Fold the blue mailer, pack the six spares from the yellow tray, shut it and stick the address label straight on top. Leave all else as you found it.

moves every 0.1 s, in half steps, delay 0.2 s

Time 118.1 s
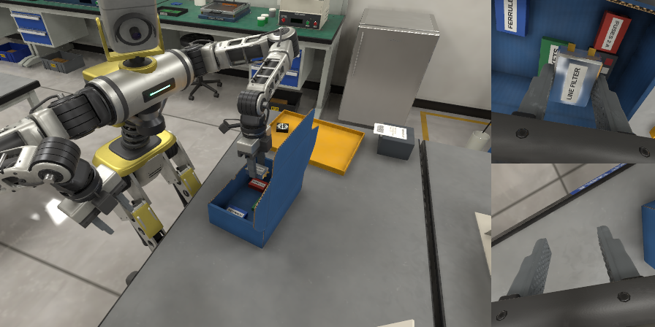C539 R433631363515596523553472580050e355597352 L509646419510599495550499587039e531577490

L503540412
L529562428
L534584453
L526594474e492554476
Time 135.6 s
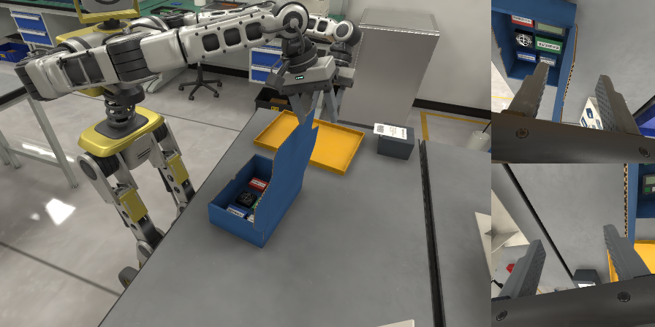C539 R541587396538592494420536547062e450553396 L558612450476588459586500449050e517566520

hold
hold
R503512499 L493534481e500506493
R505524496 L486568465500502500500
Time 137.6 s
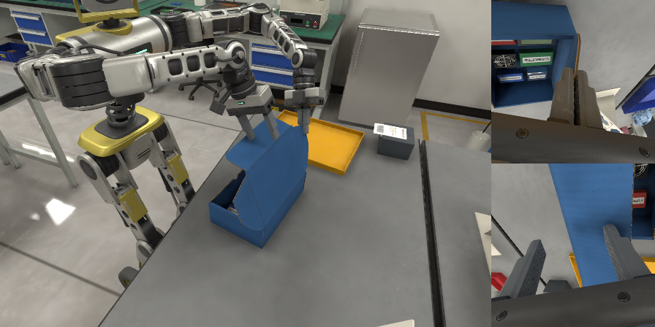C539 R513611412538592494420536549062e435554372 L546629447502583444581466452002e513571541

R521558485
R516552486497498501479
R521538485
R530524483 L500500500
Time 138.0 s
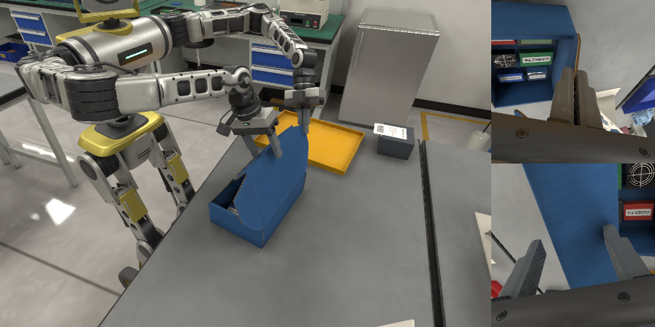C539 R516624410537593494420535549062e438561372 L546629447502583444581466452002e513571541

R525512487501500498500
hold
R505500496
R504500498498500499470
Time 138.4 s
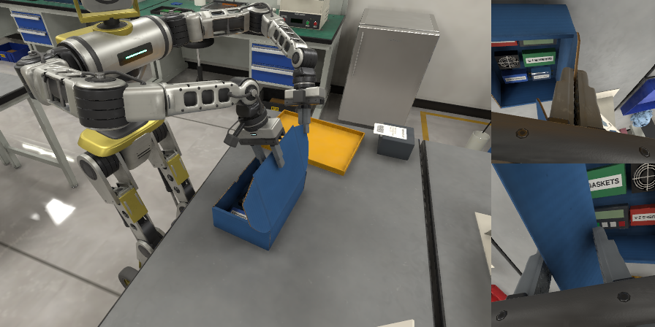C539 R520628408537593494420535548041e440565373 L546629447502583445581466452002e513570541

hold
hold
hold
hold
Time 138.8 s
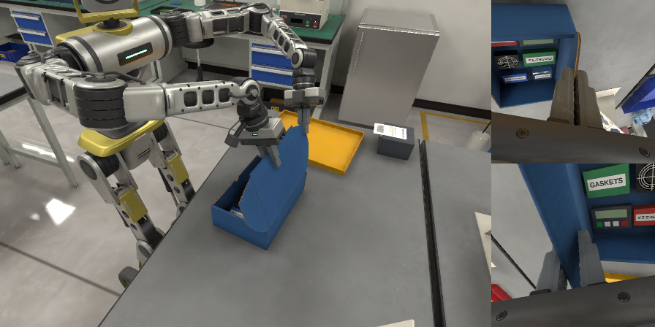C539 R521628407538592494420536548012e440565373 L546629447502583444580465452002e513571541

R492504505
R484506511500500500540
R469500516500500500540
R458490518500500500540
R459466509500500500540e476468482
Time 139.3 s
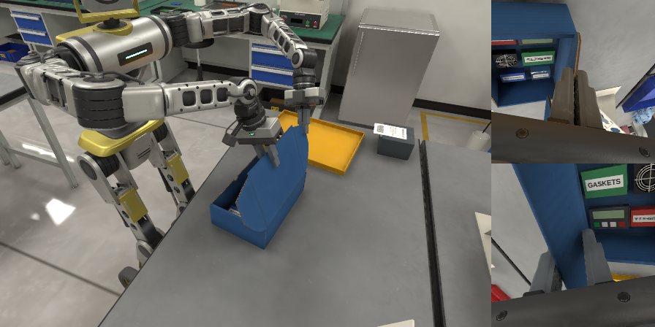C539 R518628409537593494420536548036e439565373 L546629447502583444581466452002e513571542

R463446498500500500539
R460430477
R451424457
R450436437507498497500
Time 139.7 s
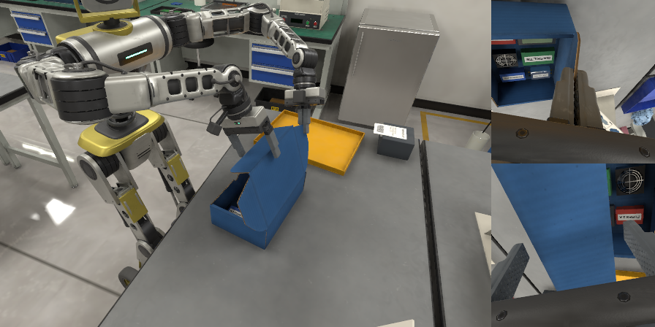C539 R510620410538592494420536548099e434559369 L546629447502583444581466452002e513571541

R452456422514494492460
R458478410520490491460e393522437
R461494404524490489460e394536447
R464502404525490487480e396542458
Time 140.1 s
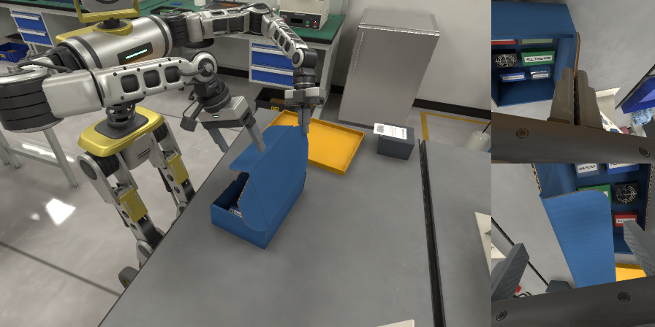C539 R499608395542591501420536548085e418556358 L546629447502583444581466452002e513571541

R465504405525490487500
R479522409520492491500
R495546419513494494500
R503542447507496497500
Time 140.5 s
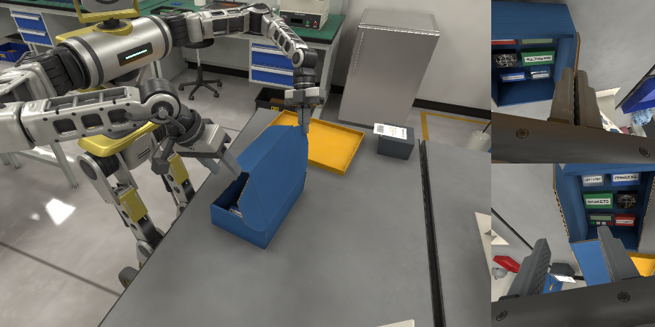C539 R492608375549585520420535549050e396564349 L546629447502583444581466452002e513571541

hold
R501502498
hold
hold
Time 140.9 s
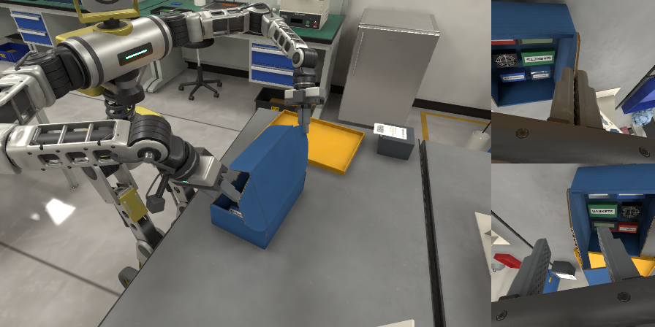C539 R492614366550583525419534548050e392570348 L546629447501583444581466452002e513571541

hold
hold
R501500503
hold
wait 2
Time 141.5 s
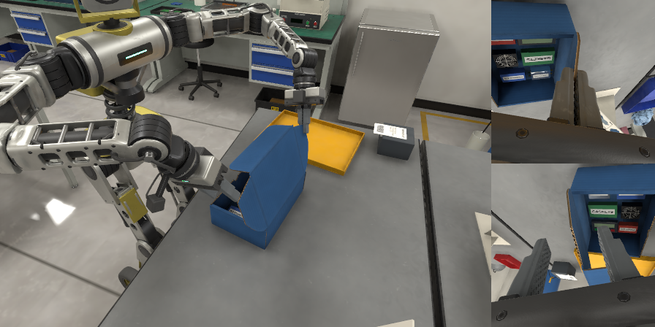C539 R492615366550583525419534548050e392570348 L546629447502583444581466452002e513571541

R524532508
R544564516500498500500
R549574519e549522509
R537558516501500498460e540516508
